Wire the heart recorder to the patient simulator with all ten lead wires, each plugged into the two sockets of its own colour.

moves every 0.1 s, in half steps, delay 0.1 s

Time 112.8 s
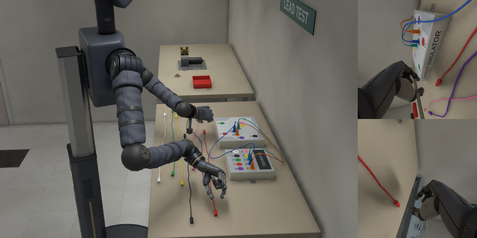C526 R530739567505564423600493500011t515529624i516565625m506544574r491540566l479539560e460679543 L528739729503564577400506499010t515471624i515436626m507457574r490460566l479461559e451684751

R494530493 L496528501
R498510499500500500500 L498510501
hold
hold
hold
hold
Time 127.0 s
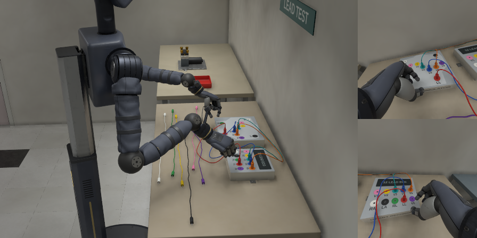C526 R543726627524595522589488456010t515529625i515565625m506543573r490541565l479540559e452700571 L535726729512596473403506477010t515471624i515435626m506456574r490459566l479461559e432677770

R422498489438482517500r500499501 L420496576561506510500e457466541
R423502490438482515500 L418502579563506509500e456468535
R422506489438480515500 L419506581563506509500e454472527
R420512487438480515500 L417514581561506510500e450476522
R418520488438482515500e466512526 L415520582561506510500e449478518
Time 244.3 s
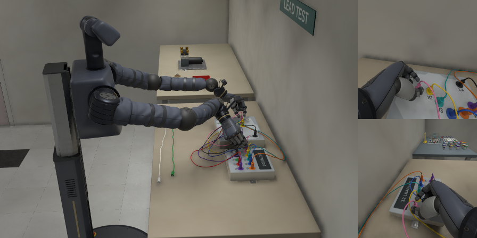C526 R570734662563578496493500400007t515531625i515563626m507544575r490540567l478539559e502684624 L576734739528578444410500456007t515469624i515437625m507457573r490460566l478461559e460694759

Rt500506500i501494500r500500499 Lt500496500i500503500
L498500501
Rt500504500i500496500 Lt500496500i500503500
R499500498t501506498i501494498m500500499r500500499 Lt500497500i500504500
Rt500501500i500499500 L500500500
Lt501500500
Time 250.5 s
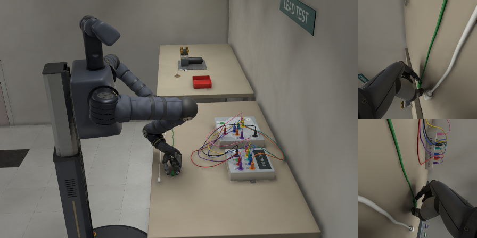C526 R487754635498563422600495493011t513529624i516565626m506543574r490540566l479539560e503674627 L484754799498563578400506493010t513471624i515435626m506457574r490460566l479461559e403675789

Rt502501501 Lt503500500
Rt502504501i500495500 Lt503495500i500505500
Rt502505500i500494500 Lt502495500
Rt502506500i500493500 Li500506500
Rt502504499i500496499 Lt502495500i500505500
R500502500t502508498i501493498m500500499r500500499l500501499 Lt502498499i500503499
Rt503512497i502488496m500500497r500500497l501500497 Lt502493499i501507498m500500499r500500499l500500499
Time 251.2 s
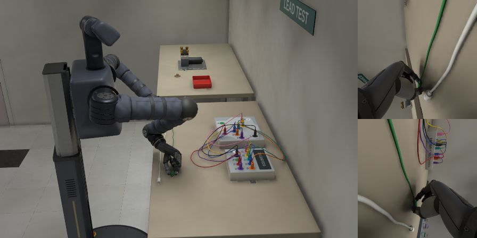C526 R487754635498563422600495493004t513533625i515560626m506544574r490540566l479539560e503674627 L484754799498563578400506493004t513467624i515440626m506457574r490460566l479461559e403675789

Rt503513497i502488496 Lt503489497i502511496m500500497r500500497l500500497
Rt502511497i502488496m500500497r500500497l501500497 Lt503488497i502512496l501500497
Rm500500497r500500497l501500497 Lm500500497r500500497
Rm500500497r500500497 Lm500500497r500500497l501499498
Rm500500497r500500497l500500498 Lm500500497l500500498
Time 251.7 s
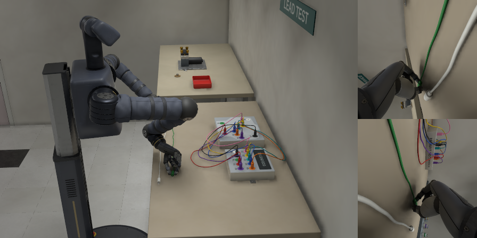C526 R487754634498563422600495493000t514536624i516559625m506544571r490540562l479539556e503674627 L484754799498563578400506493001t514465624i516442625m506457572r491460563l479461557e403675789

Rm500500497r500500497l500500498 Lm500500497r500500497l500500498
R500498500 L501498498m500500497r500500497l500500498
R504482505502500501500m500500497r500501497l500501498 L506480490498500501500
R511460509506500500500t502509498i502490497m500500497e509462493 L511460480494500500500t502490497i501509497m500500497r500499497l500499498
R522442512522500498500t501505498i501494498e521446463 L523440464479498498500t501494498i501506498m500500497
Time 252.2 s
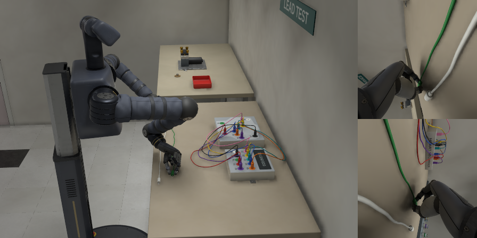C526 R487751635498564423600495493001t514536624i516558625m506544566r490540558l479540553e504670626 L485751798498564577400505493001t514465624i516443625m506456567r491460559l479460553e402673789

R532432512541502497500t501504499i500495499r499502500l500501500e529426432 L534432449459498495500t501495499i501504499m500499498r499498499l500499499
R543430513555502495500m500500501r499502501l500501501e527414411 L546428435446496492500t501494498i501505498m500499500l500499500e492476502
R551434513563502495500t502506498i501495498e520416393 L552432427440496492500t501494499i501505499m500500501r499499501l500500501e501480504
R554440514565502494500i501495498m500500502r500500501l500500501 L555440422435498491500e511482503
R556444514565502494500t501506498r500500501 L560442423435496491500r500500501e518490503
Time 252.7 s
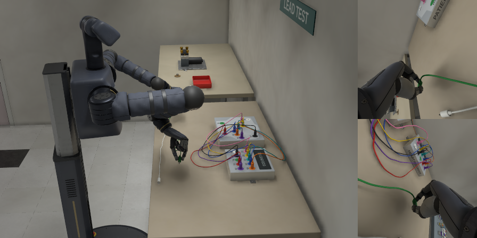C526 R497737640500588452599495490002t514535624i516558626m506544565r490542558l478541553e509654608 L494737783500587549401506489002t514466624i516442625m506455565r490458558l478459552e401668790

R558448513565502494500 L559450421433496492500t501493498i501507498e525508499
R560452512565502494500l501500501e479498358 L562454418433498492500t500494498i500506498e531512500
R562458514565502494500i501494498 L564458416435496491500t500495498
R566464515563502495500t501507499i501493498l501500500 L567460413437496491500i500505498m500500501r500500501
R569466516561502495500t501508498i501492497m500500499r500500499l500500499 L568466408438496492500l500500501
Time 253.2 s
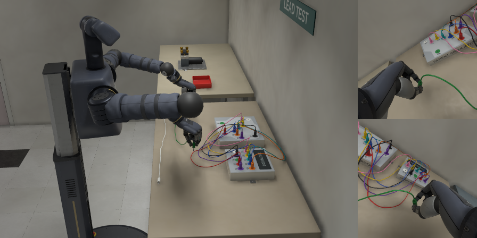C526 R514722646506598516599497485001t514535624i516559625m506544566r490542559l479541554e503649565 L513722756508599485402505481002t514466624i516442626m506456566r490459559l478459553e411670790

R567470517559502494500t501509497i501491497m500500498r500500498l500500498e461530411 L570470408440498492500t501494498i501505498
R563478518552502494500t501510497i501490497m500500497r500501497e468532438 L565476411448498494500
R559484517543502496500t502511497i502489497l500501498e478528458 L558482419459498495500
R548490516529502498500m500501498 L548488433472498495500t501495499l501500500
R537496513516500498500 L535492449484498496500
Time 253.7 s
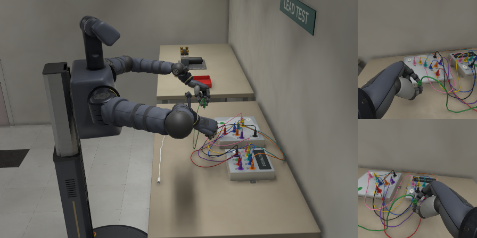C526 R530715652510582556599499483001t514535624i516558625m506544564r490543557l478541552e496655552 L528715733513582444402500478002t514466624i516442625m506456567r490459560l478459554e424677786

R519500507506500500500t501510497i501491497 L519498472
R505500503t501506498i500494498 L506498492
Rt501505498i500496498m500499502r500500501l501499501
Rm500499503r500499502l501499502
hold
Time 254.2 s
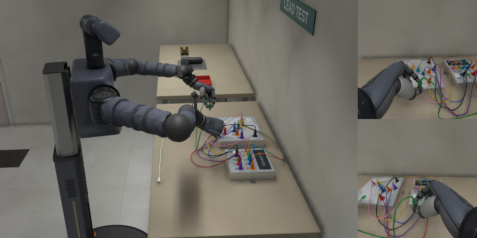C526 R535714654511578562598500483002t514535624i516558625m506545564r490543557l478541551e496657551 L533714726514578439403500478002t514466624i516442625m506456567r490459560l479459554e429680784

Rr500499502l500500502
hold
hold
hold
R501502502e499516498 Le500500500
Re494542493 L500502500
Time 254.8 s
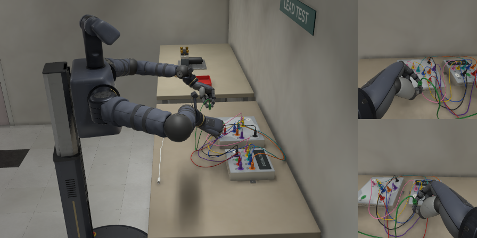C526 R535714654511578562598500483001t514535624i516559625m506544566r490542559l478541554e496657551 L533714726514578439403501478002t514466624i516442625m506456567r490459560l479459554e429680784

Re489560489
R499500498e487560489 L500500500
Re485562492
Re484562494
Re483562499
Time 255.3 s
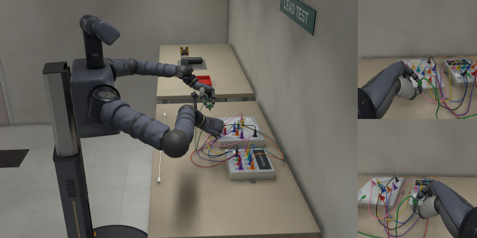C526 R535714654511578562598500483001t514535624i516559625m506544566r490542559l478541554e493671549 L533714726514578439403501478002t514466624i516442625m506456567r490459560l479459554e429680784

Re484558500
Re481564505
Re479564508
Re478564510
Re475566515
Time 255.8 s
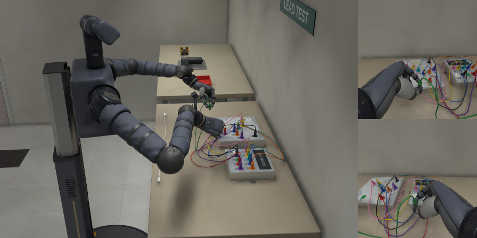C526 R535714654511578562598500483001t514535624i516559625m506544566r490542559l478541554e488687550 L533714726514578439403501478002t514466624i516442625m506456567r490459560l479459554e429680784

Re474566520
Re473564524
Re471566529
Re468566536
R511500495501510498500e475554536 L505500505
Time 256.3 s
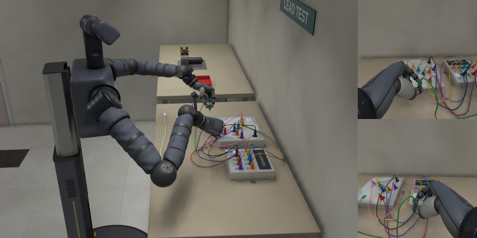C526 R535714654511578562599500483001t514535624i516559625m506544566r490542559l478541554e480708558 L533714726514578439403501478002t514466624i516442625m506456567r490459560l479459554e429680784

R528500490501524498500 L513500511
R540500487500538500500 L521498515498498501500
R544500486500552500500 L523500516
R540504487501560498500i501494499m500500501 L521500517501498502500
R537504490501564498500t502507498i501493498 L519500515
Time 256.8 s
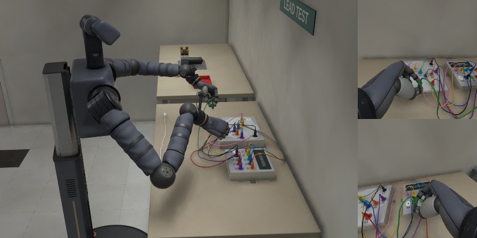C526 R544714650530577556588500453001t514535624i516559625m506544566r490542559l478541554e480714567 L538714729515578439403500477002t514466624i516442625m506456567r490459560l479459554e431680783

R535506490501566498500t501508498i501492498m500500499r500501499l501500499e521510583 L519502515
R531508493499568498500t502509498i501491497m500500498r500501498l500500498e522504587 L521504515500498500500
R530510496499568498500t502510498i502490497m500500497e519500590 L518504514
R526514497501568498500t502511497i502489496r500501498l500501498e517496591 L516504512500498500500
R526518497501568498500t501510497i501491497m500501498e501502599 L516506512500498500500
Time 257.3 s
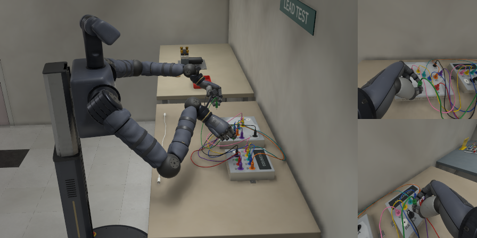C526 R554717647558576529545500410001t514535624i516558625m506544564r490542558l478541552e485717589 L543715733515578439403499475002t514466624i516442625m506456567r490459560l479459554e435681782

R528524496501566498500t502508497i501492497e475514625 L515508510501498502500
R524542497500556500500t502510497i501491497r500500499e469512611 L513510511501498502500
R520560497500544500500t502511497i501490497e491498563 L511512511500498500500
R515562496500526500500t502510497i501491497e502492522 L513514509500496500500
R511558495500510500500i501490497e497502503 L512518507
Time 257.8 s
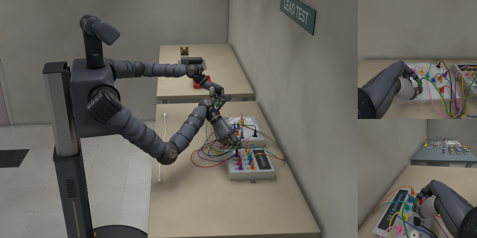C526 R561727645566575497495500400001t514536624i516558625m506545563r490543556l478542551e482718614 L547718736515578439404498474002t514466624i516442625m506456567r490459560l479459554e438682780

R503546497t502509497 L512526507
R500532500t502506498i501494498 L511536509
R496516499t502505499m500499502r500499501l500499501 L508542508498498501500
R489508497m500499503r500499502l501499502 L508546506
R484502494m500499503r500499503 L505542505
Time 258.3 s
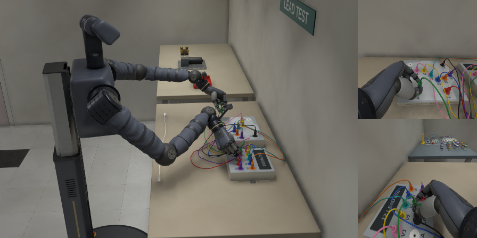C526 R561736645566575496493500400002t514534624i516558625m506545564r490542557l478541551e480719614 L550727738516578439404498472002t514466624i516442625m506456567r490459560l479459554e440686778

R484500494m500500502l501499502 L502538501
R488502495t502508498l500500501 L500532500
Rt501507498 L500526500
R500502500 L500518500
R500504500m500500501 L500514500
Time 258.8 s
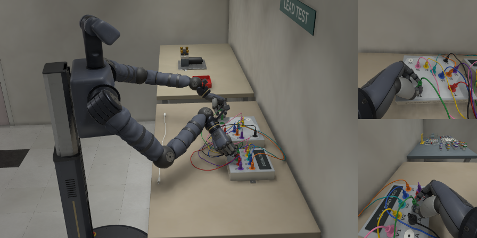C526 R558737644566575496494500400002t514534625i516558625m506544566r490542559l479541553e479721613 L550735739516578439404498472002t514466624i516442625m506456567r490459560l479459554e441690776

R500506500 L500510500
R499508498 L499508498
R499506498 L499506498
hold
Rt502507498i501494498
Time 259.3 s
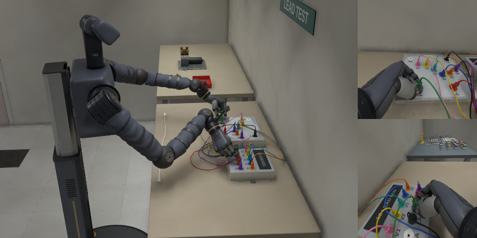C526 R558738644566575496494500400001t514534624i516558625m506544567r490542559l478541553e478722613 L550738739516578439404498472002t514466624i516442625m506456567r490459560l479459554e441691775

Rt501509498i501493498m500500499r500500499 L502502499501500502500
R502502499t501510497i501492497m500500498r499501498l500500499
Rt501511497i501490497m500500497l500501498
Rt501512496r500501498
Rt502514496i502488496 Lt501492498i501506499
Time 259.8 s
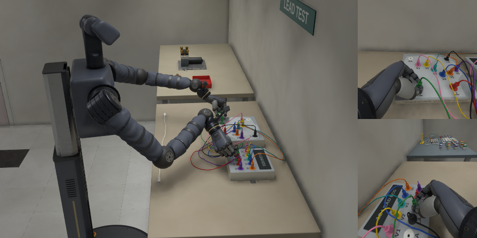C526 R558738644566575496494500400001t515535624i516558625m507544565r490543557l478541552e478722613 L551738739516578439404497472002t514466624i516442625m506456567r490459560l479459554e441691775

R502504499t502518494i503484494m500501499 L500504500t501491498m500500499r500499498l500500499
R502508499r500500499 L500506500t501490497i501508498m500500498l500499498
R500510500i503483493 L500508500t501490497i501510497m500500497r500499498
R500510500m500500499 L500510500t501488496i502513495r500499498l500499498
R500512500 L500512500t501487496i502514495m500499498
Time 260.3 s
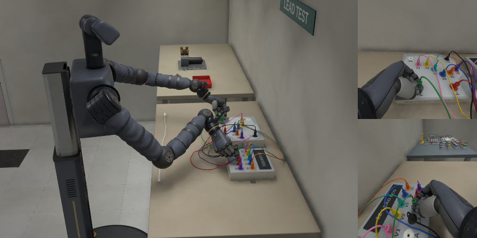C526 R558739644566575496494500400001t515536624i517557625m507545563r490543556l478542551e478722613 L550738739516578439404498472001t514464624i516442626m506456565r490458558l478459552e441691775

R502514499 L500514500t501485495i502516494
Lt501483494i502516494
R502510499 Lr500500499
hold
hold
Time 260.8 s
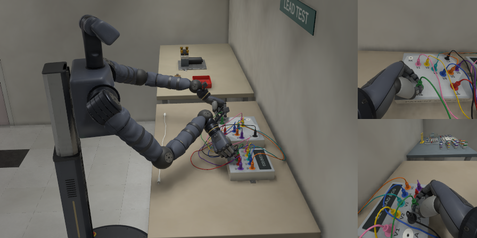C526 R558740644566575496494500400001t515535624i517557625m507545563r490543556l478542551e478722613 L550739739516578439404498472001t514464624i516443625m506455563r490457556l478458551e441692774

R500504500 L500504500t501486495i502513495
R500502500t501514495i501488495m500500502r500500501l501499501 L500500500t501495499i501505499
R500502500t500504498i499497498m500499503r500499504l501498503 Lt500501500i500499500
R500498500t500497500i499505500m500499509r500498508l501497506 L500498500t500502500i500498500
R500490500501500502500t500495500i499505500m500499506r500498505l500498507 L499492498501500498500t500503500i499497500
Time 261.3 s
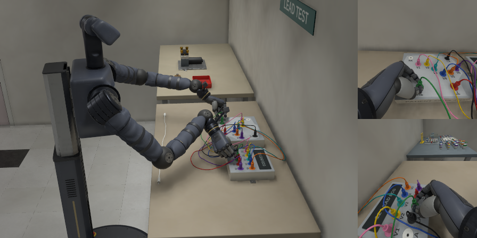C526 R558739644566575496494500400001t515535624i516558625m507545565r490542559l479540553e478722613 L550739739516578439404497472003t514466624i516441626m506455563r490457556l478458551e441692775

R502480501501500504500t500495500i499505500 L499482498t500503500i499497500e496488507
R502474501499500504500t500497500i499504501m500500502r500500502 L497478497501500496500e496486509
R502476501499500504500t500499500i499503501m500500502 L499478496i500498500m500502503r500501504l500501503
R502486499r500500502 L499486498t501500500m500501503
Ri500501500m499500502r500500502 Lt501500500m500501507r500503504l501502506
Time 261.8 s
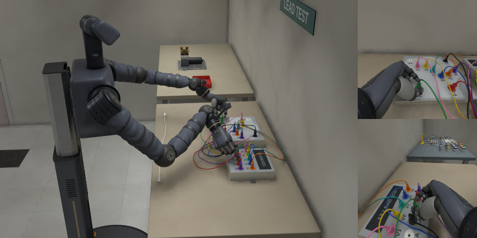C526 R558735644563577496494500400009t515530624i515564626m507544572r490541564l478539559e480720614 L550734739518578440404500472007t514469624i515437626m506456565r490458559l478459553e440689776

Lr500501505l500501503
R500500500m500500502 Lr500501505l500500503
Rt500504500i500495500 Lt500496500i500506500m500500505r500500505l501501503
Rt500505500m500500501 Lt500495500l501501503
R500498500i501494500 L498500501
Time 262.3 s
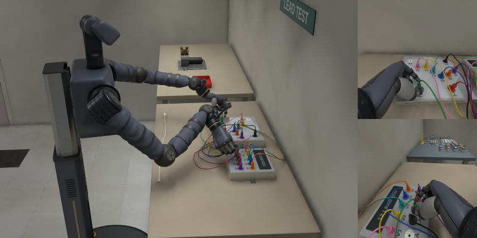C526 R558735644563577496493500400006t515532624i515563626m507544574r490541566l478539559e480720614 L550734739517578440404500472005t515467624i515439626m507457572r490460565l479461558e440689776

Rt500504500i501495500 Lt500499500i500504499
Rt501502499i501495499 Lt501493498i502509497m500500499r500500499l500500499
Rt501508498i502490497m500500498r500500498l500501499 Lt500498500i500501500m499500500r499500500l500500501
Rt500501500i500497499m500499500r499500500l501500500 Lt500499500i500501500
R499502498t500507498i501492497m500500499r500500499l501500499 L500502500t501495498i501506498m500500499r500500499l500500499
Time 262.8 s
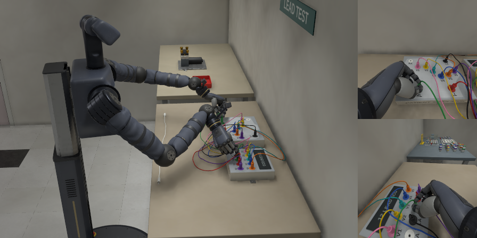C526 R558734644563577496494500400000t516537624i517555625m506544573r490541565l478539559e480720614 L550734739517578440404500472000t515463624i516444626m506457574r490460566l479461559e440689777

Rt501513495i502486494m500500497r500500497l501500497 L500504500t501490496i502512495m501500497r500500497l501500497
R500506500t502515494i503484494m500500497 L500506500t501493498i502509497
R502510499t501514495i502486494m500500497r500500497 L500508500t500493498m500500497r500500497l501499497
R500514500t501514495i502485494m500500497r500500497l500500498 L500514500t501489497i502511496m500500497r500500497
R500520500i502486494m500500497l500500498 L500520500m500500497l501500498
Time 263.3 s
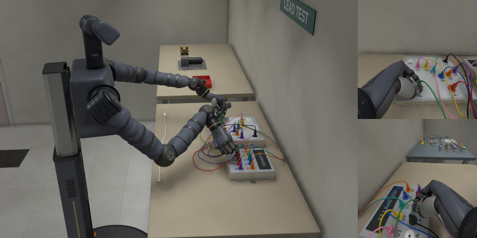C526 R558735644564577496493500400000t516538623i516553625m506543570r490540562l479539556e480720614 L550735739518578440404500472000t516463624i517446625m506457570r490460563l479461556e440689776

R501526502t500513496i502487495m500500497r500500497l500501498 L501526502t500490497i501510496m500500497r500500497l500500498
R502530501t500512496i502488496m500500497r500501497l501501498 L501530502t500492497i501508497m500500497l500500498
R502532499i502489496m500500497l500501498 L502532501t499494498i500506498m500500497r500499497l500500498
R504532499t499512496m500500497r500501498l500501498e499502496 L502534499t499495498m500500497l500499498
R504532501500500506500t498510497i501491497m500500497r499501498 L502530499t499494498m500499498
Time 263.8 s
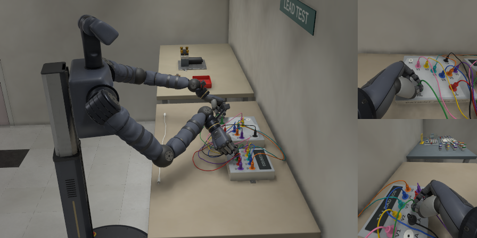C526 R558737643565576496493500400000t518537624i517553625m506544565r490541558l479541552e479721613 L550737739519577439404501472000t517463624i517446625m507456565r490459558l479460553e440691775

Rt498508498i501494498m500501498l500501499 Lr500499499
Rt498506498i501495498r499501499 Lm500499500r500498500l500499500
Rm500501500r500501500 Lm500500502r500499501l500500501
R503522503i500496498m500500501l500500501 L498524501t499494499
R502508501t497502499i499499499m500500502r500500502 L500508500t498498499i500502499m500500502r500500502l500500502
R500494500t497496500i499506500m500497505r500499504l501498505 L500494500t498504500i499495500m500499504r500500503l500500503
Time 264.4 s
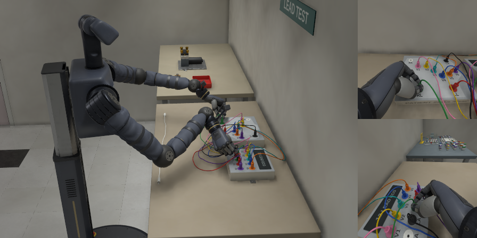C526 R558737644564576496493500400000t518537624i517554625m506545564r490542557l478542552e479721613 L550736739519577439404501472000t517462624i517446625m507456566r490458559l478459553e440691775

R500490500t497492501i498510501m500499505r500498508l501497505 L500490500t498508500i498491500m500501507r500501504l500501503
R498488499t498492501i499511501l501498506 L501488502t499508501i499490500r500500504l500501503
R489478499i498509501m500500503e491504511 L498476507r500500502
R485468500t500498500i499506500m500500502r500500502e476510527 L496466514i500497500m500500502r500500502l500500502
R478456502i499504500m500500502l500500501e464514541 L493456521
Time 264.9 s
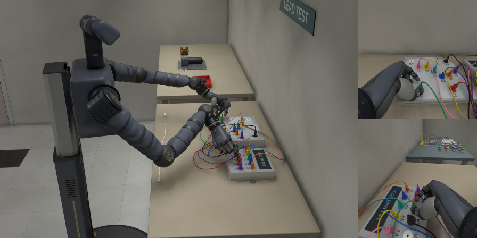C526 R556732644563578496493500400011t515529625i515566625m506543570r490540565l479539559e477722616 L550732741518578440404500472010t515471625i515435625m507456573r490458563l478460557e439688777

R474448503i500499500m500500502r500500501e460512549 L492450525r500500502
R475454501m500500502e466508543 L492450523r500501501l501500501
R481466499m500500502e478504531 L494462516r500501501
R491482498m500500502e488500518 L498480509r500501501
Ll500501501
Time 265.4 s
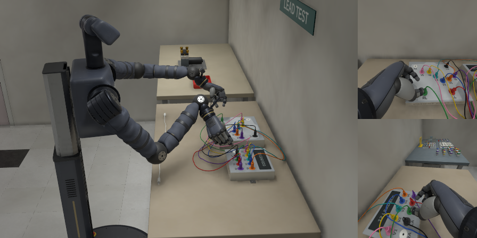C526 R551722644563578496493500400010t515529624i515565625m507543573r490540566l479539559e470723625 L549721746518578440404500472011t515472625i515435625m507456574r490460566l479460559e437684780

L500500500
hold
L499500498
R503500497500502500500 L505500496 B499500502
R507500494 L513502494500502500500 B497500506
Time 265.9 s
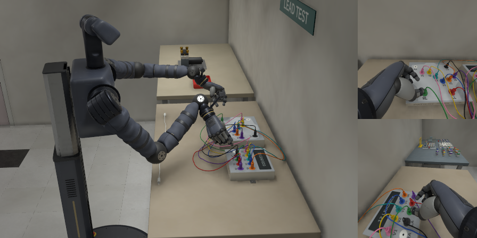C526 R551722644563578496493500400010t515529624i515565625m507543574r490540566l479539559e470723625 L549721745517578440404500472011t515472625i515435625m507456574r490460566l478461560e437684780

R510500493500502500500 L519502493 B494500511
R514500490500502500500 L523500492499502498500 B491500515
R517498487500504500500 L530498488499504498500 B490500518
R519498480500504500500 L536498482500506500500 B489500520
R524500475500506500500 L544498473500506500500 B488500521
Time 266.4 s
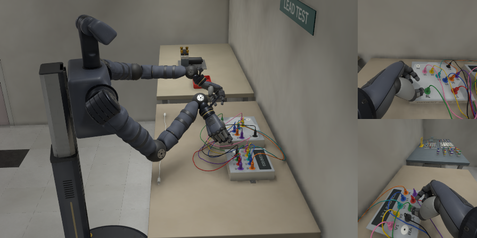C526 R551721648563578497495500400010t515529624i515565625m507543574r490540566l479539559e469722627 L546721749519578440405500470011t515472625i515435625m507456574r490460566l478461560e434685777

R524502468500508500500 L548500470502506499500 B488500521
R522498467499508498500 L549498468502506499500 B488500520
R519498465499506498500 L547500466500506500500 B489500519
R519500465500506500500 L545500467500508500500 B490500517
R516502469500506500500 L539500468500506500500 B492500514
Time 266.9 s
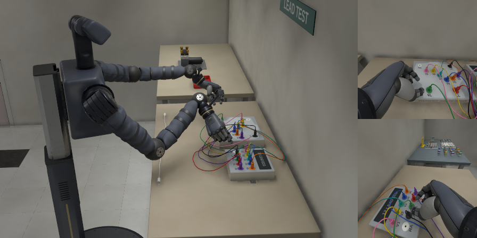C526 R551721649563578498497500400010t515529624i515565625m507543574r490540566l479539559e468721629 L545721751519578440405500469011t515472625i515435625m507456574r490460566l478461560e433686769

R512502470500506500500 L533500470500506500500 B494500510
R507500473500506500500 L526500474 B497500506
R502500477500506500500 L519500478500504500500
R500502479 L514502482
R500502485500502500500 L510500485502502499500
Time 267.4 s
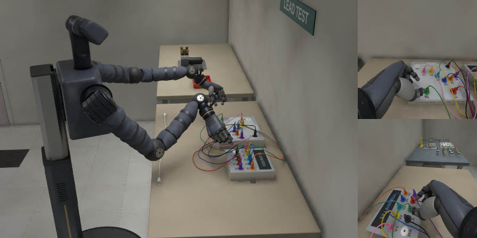C526 R551722646563578496494500400010t515529624i515565625m507543574r490540566l479539559e468721628 L547721747518578440404500471011t515472625i515435625m507456574r490460566l478461560e435686764

R500498492e506500490 L506500490502502499500
R499498496
hold
hold
hold
R481504493492492508500 L476498511506500500500
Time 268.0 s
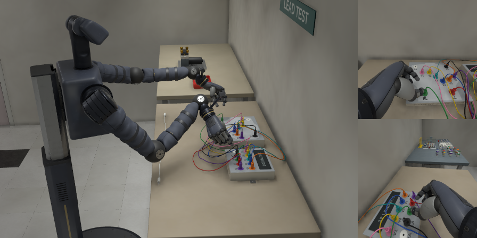C526 R551722644563577496493500400010t515529624i515565625m507543574r490540566l479539559e468722626 L549721746517578440404500472011t515472625i515435625m507456574r490460566l478461560e437685763

R461508486482482517500e479520485 L451496524515502502500
R446510484475476523500e460528490 L427496537524504504500
R437512484473472528500e451530497 L418498540530504504500
R437512482471472529500e449530496 L414502543535504505500
R439512484471472529500e450526493 L414506541537506504500
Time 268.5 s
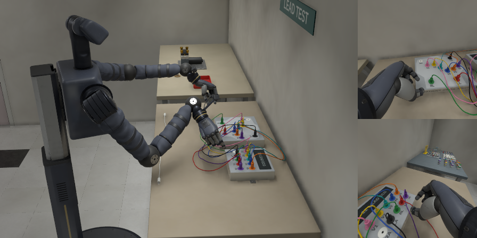C526 R540724641550586492511484402010t515529624i515565625m507543574r490540566l479539559e461727623 L535721753515587453403503474011t515472625i515435625m507456574r490460566l478461560e424683773

R441512483473472528500e452524491 L415508538541506505500
R441512483473472528500e453522488 L415510538543506507500
R439510484471472529500e453522488 L415512538545506506500
R437510484471472529500e453520486 L417516538548506507500
R437510482471472529500e452518484 L418518535548506507500
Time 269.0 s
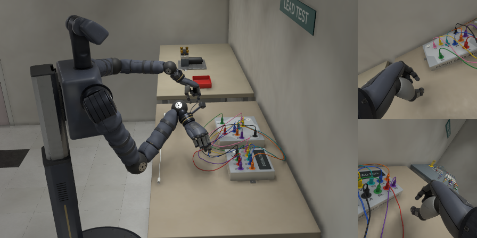C526 R523727636530593479543467416010t515529624i515565625m507543574r490540566l479539559e448734621 L512724765510599489402508481011t515472625i515435625m507456574r490460566l478461560e405677783

R437510482471472529500e453516480 L422518534548506507500
R437510484471472529500e455514479 L424522534550506507500
R437512484471472529500e454512477 L428524533550506507500
R437514484471472531500e451512474 L433524529548506507500
R437516482471472531500e450510470 L441526527545506506500
